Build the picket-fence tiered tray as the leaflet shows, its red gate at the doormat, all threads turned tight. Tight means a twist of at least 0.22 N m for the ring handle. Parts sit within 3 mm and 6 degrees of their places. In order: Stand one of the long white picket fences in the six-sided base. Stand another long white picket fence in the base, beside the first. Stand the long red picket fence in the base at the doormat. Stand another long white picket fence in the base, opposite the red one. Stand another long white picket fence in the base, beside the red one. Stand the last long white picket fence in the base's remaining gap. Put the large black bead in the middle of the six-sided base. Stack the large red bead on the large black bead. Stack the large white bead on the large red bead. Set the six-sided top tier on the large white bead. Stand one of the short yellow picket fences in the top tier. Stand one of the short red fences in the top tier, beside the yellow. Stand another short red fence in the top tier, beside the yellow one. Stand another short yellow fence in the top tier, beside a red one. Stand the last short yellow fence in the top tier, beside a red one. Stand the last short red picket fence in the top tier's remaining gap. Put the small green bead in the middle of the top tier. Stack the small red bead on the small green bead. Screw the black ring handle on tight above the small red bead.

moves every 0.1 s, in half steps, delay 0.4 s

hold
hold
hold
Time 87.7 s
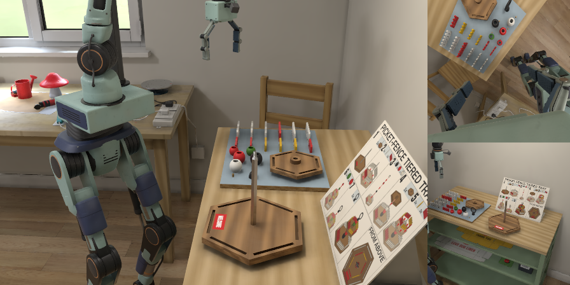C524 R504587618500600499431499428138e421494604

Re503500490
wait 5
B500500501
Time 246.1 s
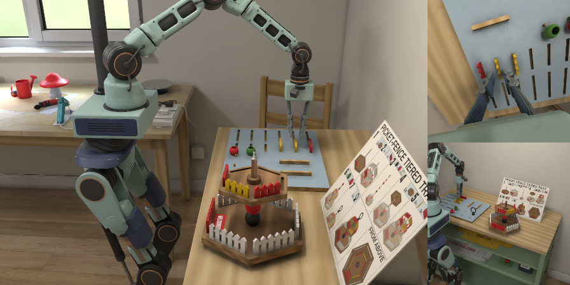C524 R570654611500600499400500509024e497536616

R500514498
R498528496502500498500
R498540494
R498542496
R500534498
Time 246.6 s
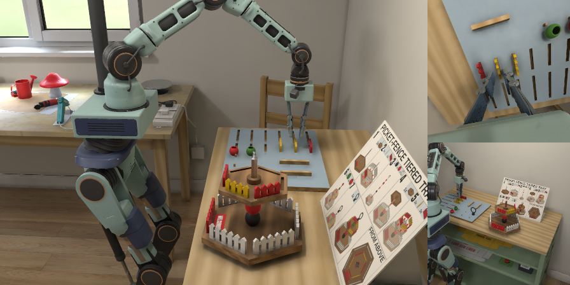C524 R570655611500600500400500509024e497536616

R502520500
R500510500
hold
hold
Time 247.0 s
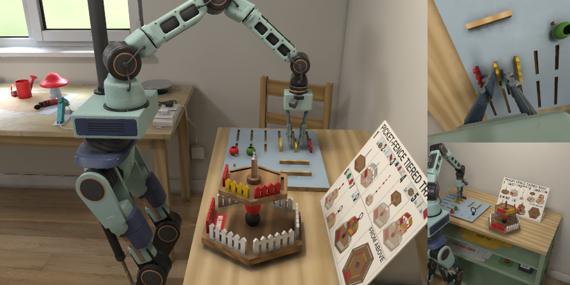C524 R570663610500600501400500509024e500539615

hold
R500500500500500500476
hold
hold
hold
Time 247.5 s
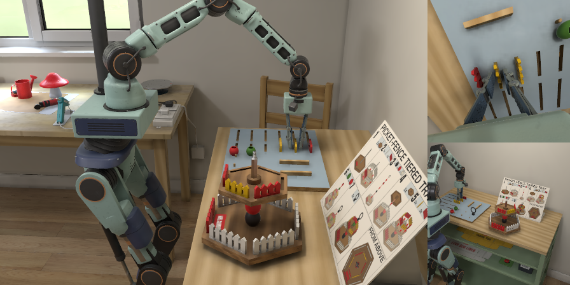C524 R570665610501600501400500509024e501541615

hold
hold
hold
hold
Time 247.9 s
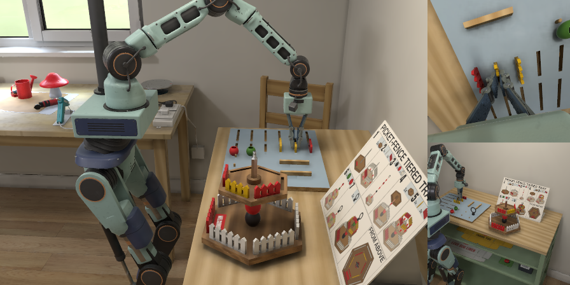C524 R570665610501600501400500509007e501541615

R500480500
R499460492
R492442465
R484440437498502502500
R479446417
R478456408
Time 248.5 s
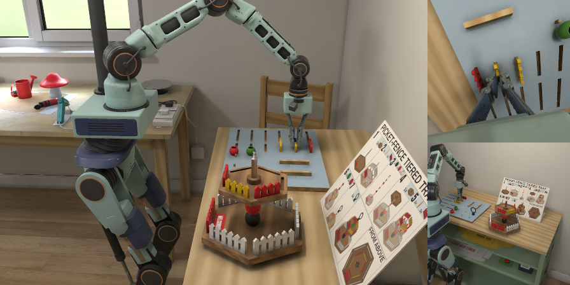C524 R570665610500600501400500509006e500540615

R478464404
R476466402498502500500
R476470402
R476470400
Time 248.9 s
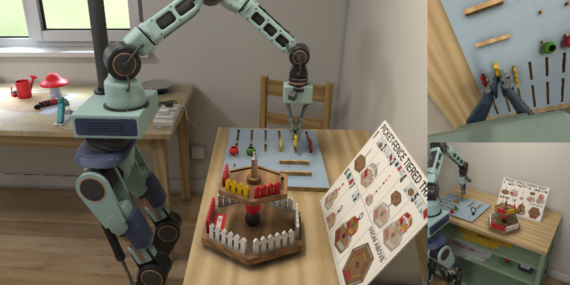C524 R567652598500600500400500510006e496531610

R476470398498500502500
R476468402
R476468404498502500500
R476468400496502500500
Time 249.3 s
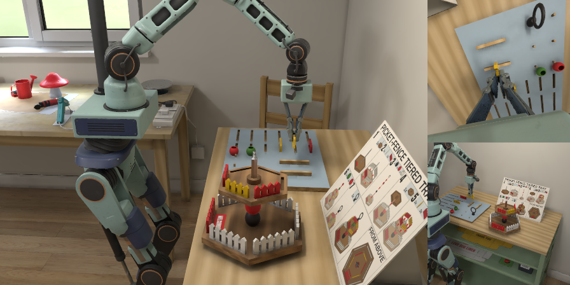C524 R562644577501600499401501511006e493524600

R476470400
R476470404
R476470402
R476470402498502500500
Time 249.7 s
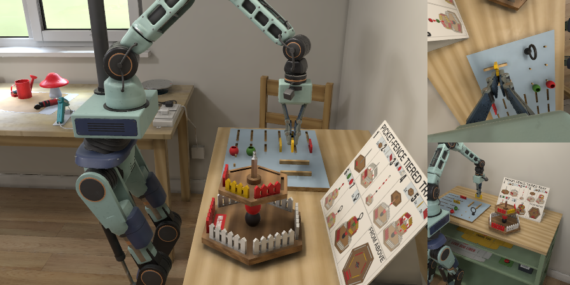C524 R557638558500600499401500511006e490520590

R478470402
R476468400
R476470402498500500500
R476472402496500502500
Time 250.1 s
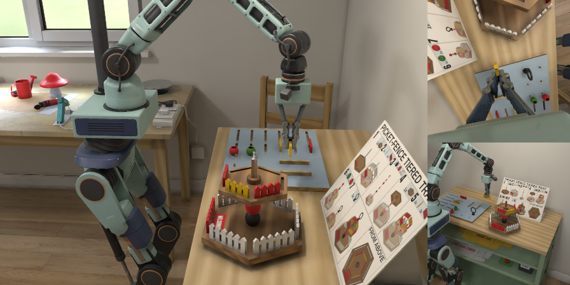C524 R552631537500600497401500511006e488518580

R476474402e503518458
R478478404498502500500e503522456
R480488413
R483502427
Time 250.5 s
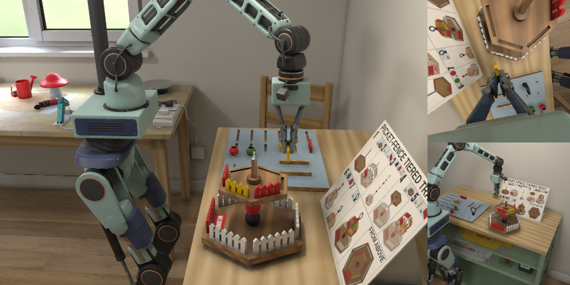C524 R546624512500600497401501512006e487519570

R487516449498500500500
R492524469
R497522488
R500518496
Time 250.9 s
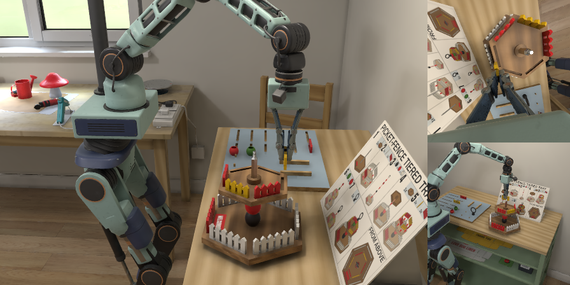C524 R541619492499600495401500513006e487523560

hold
R500506502
hold
hold
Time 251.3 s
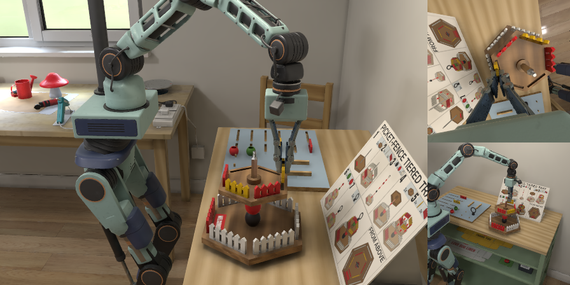C524 R539623484499600495401500513006e488527555

hold
hold
hold
R500502498
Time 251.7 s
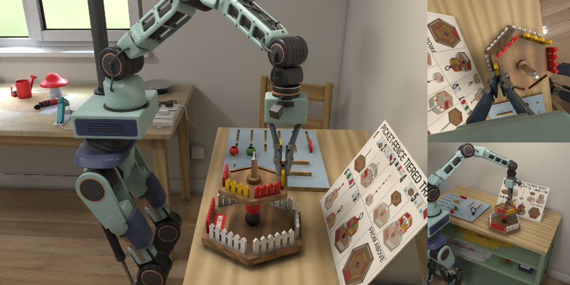C524 R539625484499600495401500513006e489528555

R500506496500502504500
R500508498
R502510500
R500508500
R500506502
R500504504504500500500
R500506502508500499500
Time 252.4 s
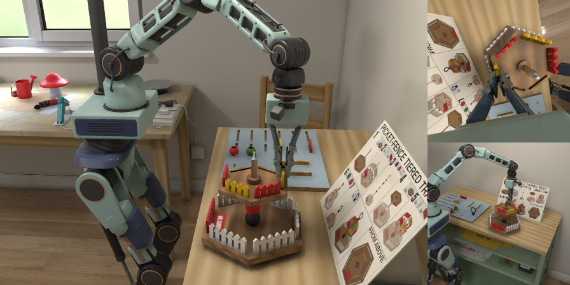C524 R539626484498600495401498514006e490529554

R500510496508500499500
R500508496506500498500
R500506498504498500518
R500502500502498500500
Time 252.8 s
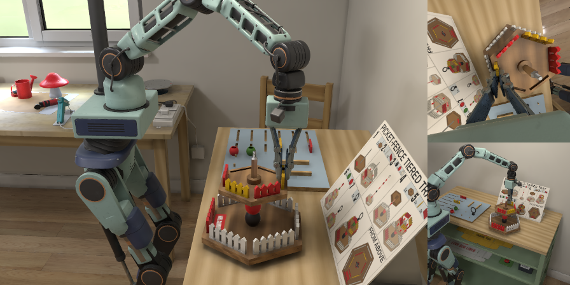C524 R539627484498600496401498514006e490530554

hold
hold
hold
hold
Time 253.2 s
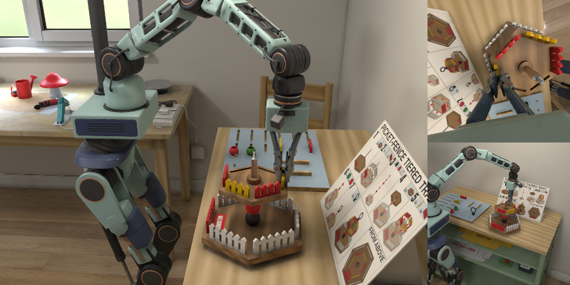C524 R539629484498600500401498513007e490532550

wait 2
R500480500
R502460504
R504448528
R510452559
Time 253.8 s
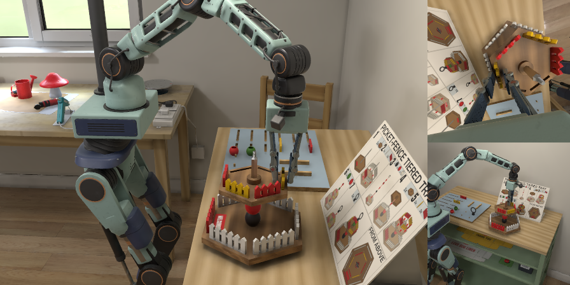C524 R539629484498600501401498513024e490532550

R512474587
R514498599
R515514605
R513518603500498500500
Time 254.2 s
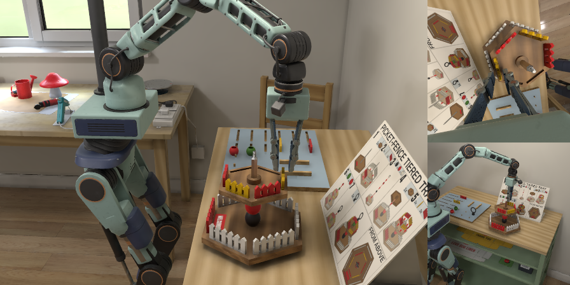C524 R540620488499600501401499513024e488528553

R513520603
R513520605
R515520605
R515522605
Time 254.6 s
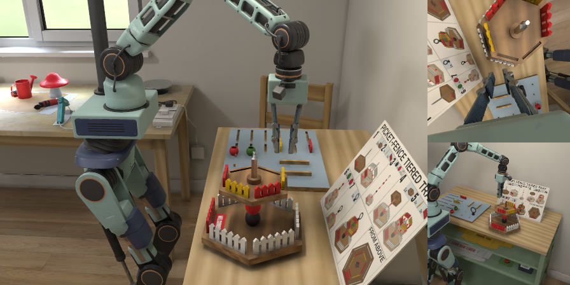C524 R543620509499600500401499513024e486520566

R513522603
R513520603502498500500
R513520603
R513520603
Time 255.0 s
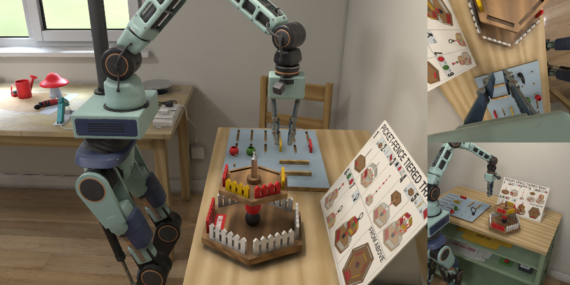C524 R546625532499600500401499512024e484515578

R513522603
R513522603
R513522605500498498500
R513520605
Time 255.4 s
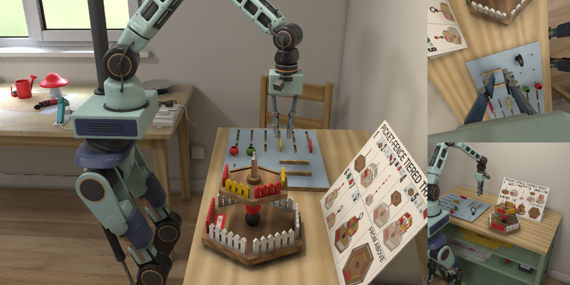C524 R549629554499600500401499511024e483513588

R514522601
R514524599
R514532599
R512540597
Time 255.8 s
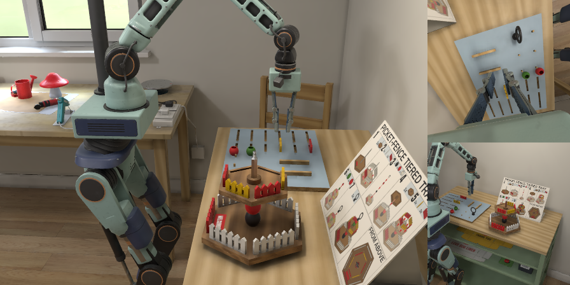C524 R552634577500600500401500510024e483514598

R511548579500498500500
R508550559
R506548536
R503540518
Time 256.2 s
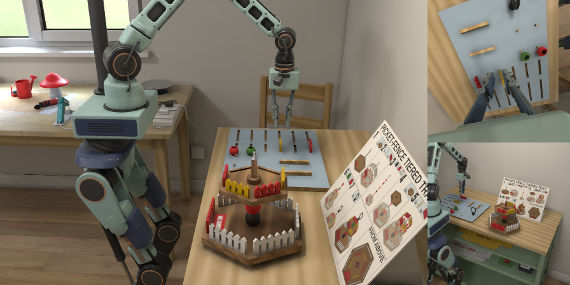C524 R555640599500600500401500510024e485517608

R500528506
R500518502
R500510500
R500506500
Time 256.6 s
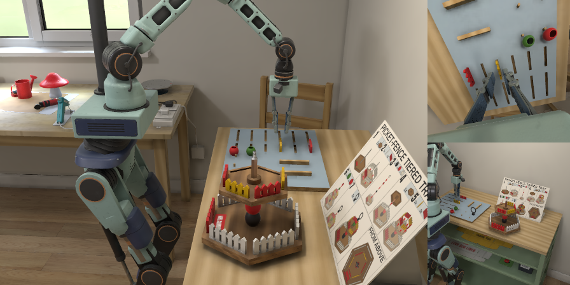C524 R557651610500600499400500509024e489524615

hold
hold
hold
R500514500
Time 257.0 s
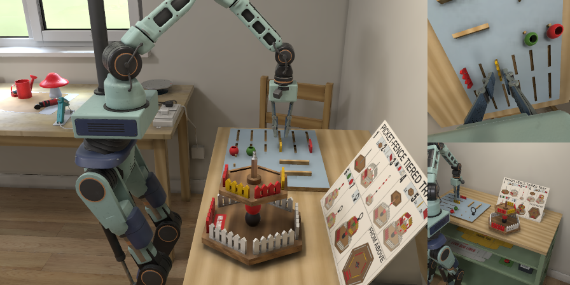C524 R557654611500600500400500509024e491527616

R500528500
R502540500
R502542500
R500532502
R500520502
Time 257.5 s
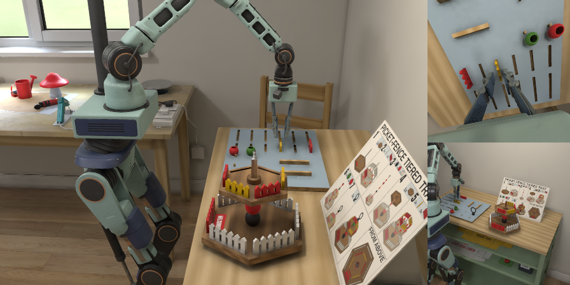C524 R557655611500600500400500509024e491527616

R500510500
hold
hold
R500500500502500500476
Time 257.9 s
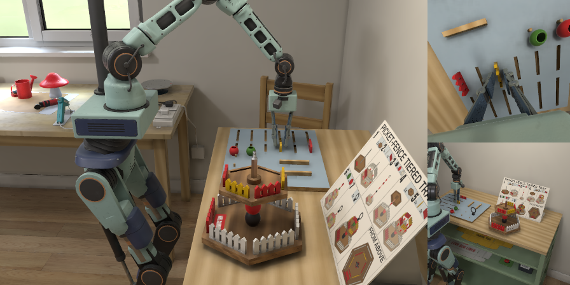C524 R557664611500600500400500509024e495532616

hold
R500500500
hold
hold
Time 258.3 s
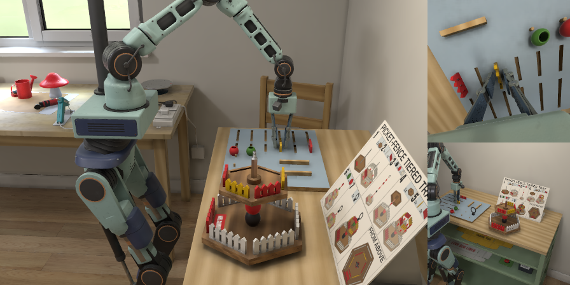C524 R557665611500600500400500509024e495533616

hold
hold
hold
R500478498
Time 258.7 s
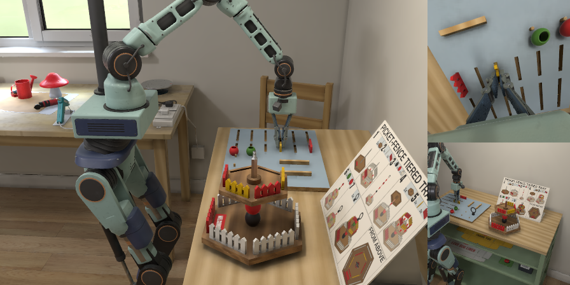C524 R557665611500600501400500509006e495533615

R497456490500504500500
R486440463498512500500
R474440434498518500500e469454482
R467444416500524502500
R464454406500528502500
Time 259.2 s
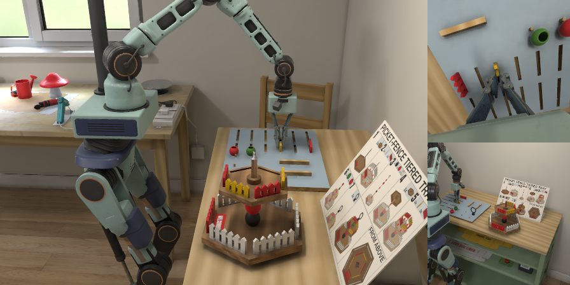C524 R557664611500600501400500509006e495531615

R464462402498528502500
R462466401498528502500
R462468401498528502500
R462468399498528504500
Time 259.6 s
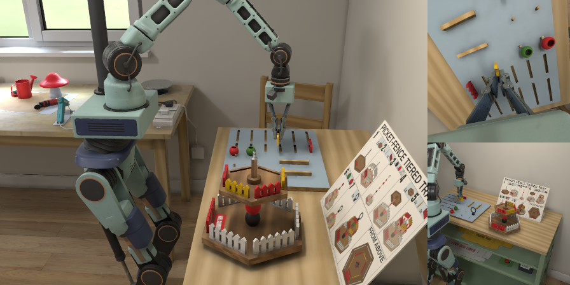C524 R552651599500600500402500522006e488522611

R462466399498528504500
R462466399498528502500
R460468399498530502500
R462468401498528502500
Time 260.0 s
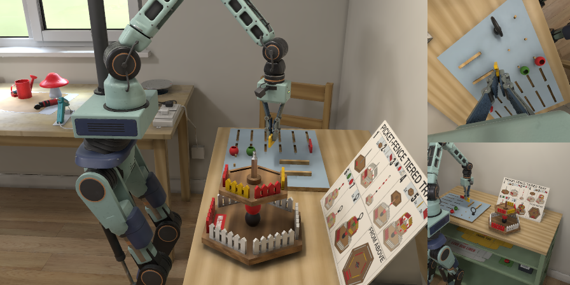C524 R544643577500600500409500542006e483515603

R464468402498528502500
R464466400498528502500
R462468401498528502500
R462468401498528502500
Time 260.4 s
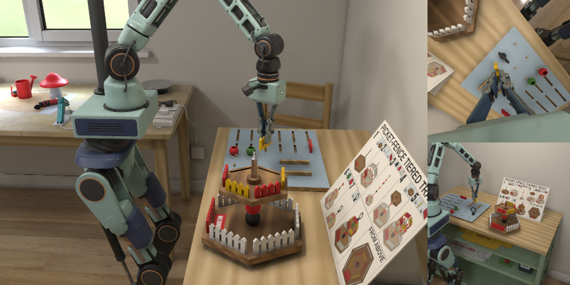C524 R535636555498600499421499561006e480511595

R464468402498528502500
R464470402498528502500
R466476410498526502500
R469482420498522500500
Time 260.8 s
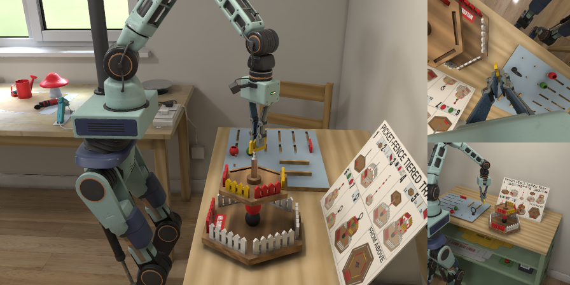C524 R527628534497600499436499576006e478509587

R476494438498518500500
R483504455498514500500
R492512475
R499514492
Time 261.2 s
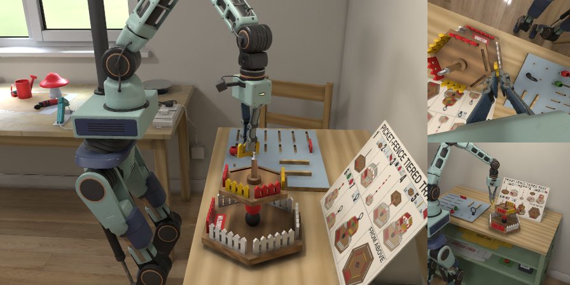C524 R519622513495600499453499588006e479511579

R500512500498500500500
hold
R500502500
hold
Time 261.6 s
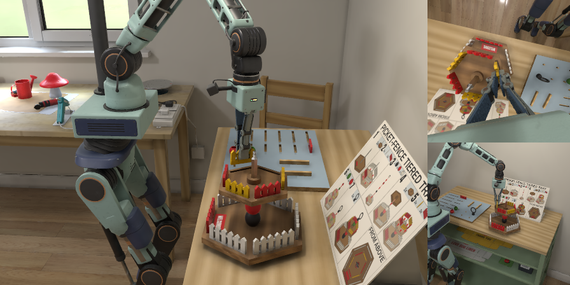C524 R515622503495600498462500593006e481513573

hold
hold
hold
R500502502
R498508504
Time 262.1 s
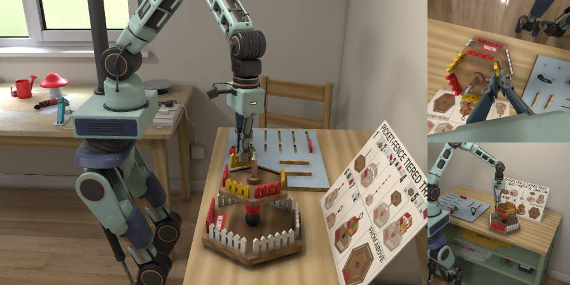C524 R515624503495600498462500593006e482514573

R498510504502498502500
R498510502
R498508500
R500508500
R500508500
R502508502
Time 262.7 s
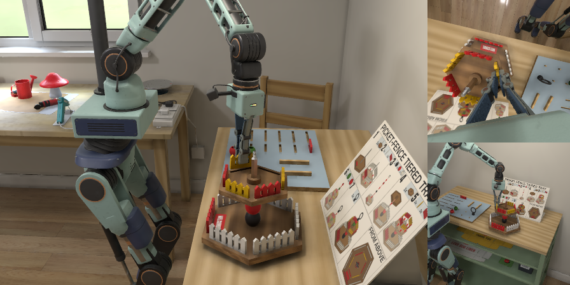C524 R514625503494600498462500592006e482514573

R504506502
R502504502500500498500
R500506500502500494500
R496508498503502492500
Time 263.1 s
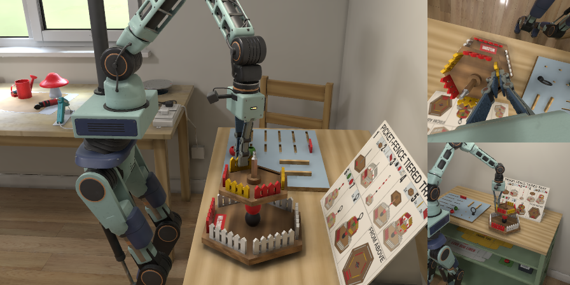C524 R514627503494600498462499592006e483515573

R498508498503502492518
R500506500
hold
hold
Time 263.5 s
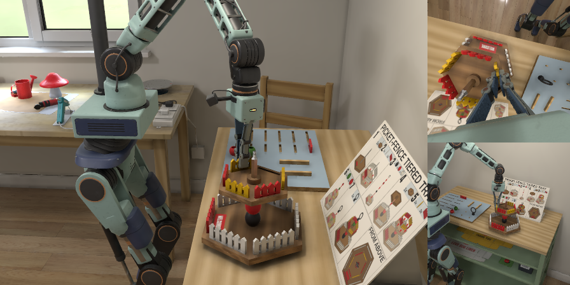C524 R515629503497600499462500592006e483515572

hold
hold
hold
hold
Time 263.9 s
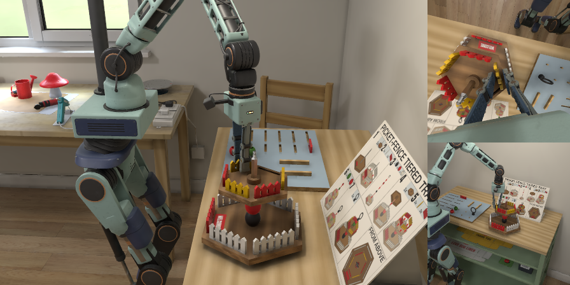C524 R515630503500600500462500593024e482514571

hold
hold
hold
hold
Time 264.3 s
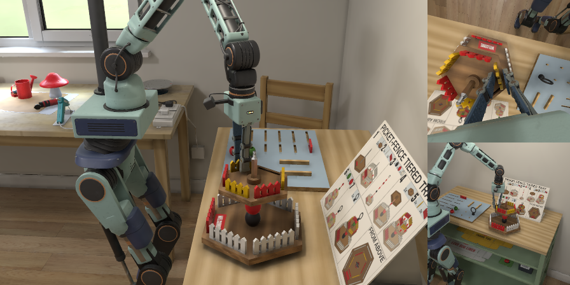C524 R514630503500600500462500593024e482514571

hold
hold
R500478500
R502454504
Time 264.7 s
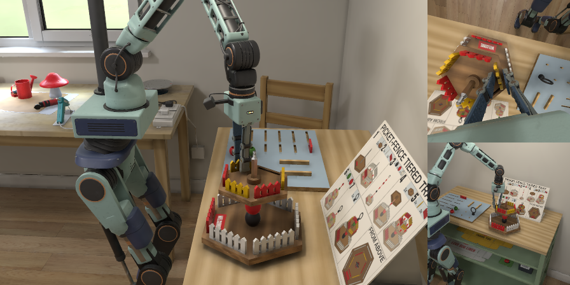C524 R514630503500600500462500593024e482514571

R513436521500494500500
R529434544502486500500
R546460569502480500500
R555494586500476500500
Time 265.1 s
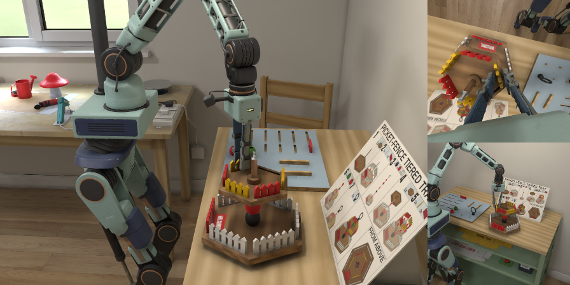C524 R515627503500600500462500593024e481513571

R560520592500472500500
R560528592500472500500
R558532590500474500500
R558534592502474500500
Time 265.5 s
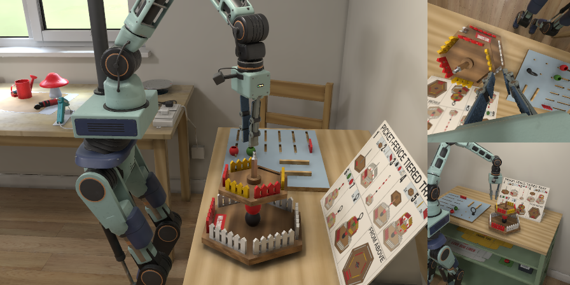C524 R522616515500600500452500588024e476508578

R558534590502474500500
R558532590500474500500
R558532590500474498500
R558532592500472498500
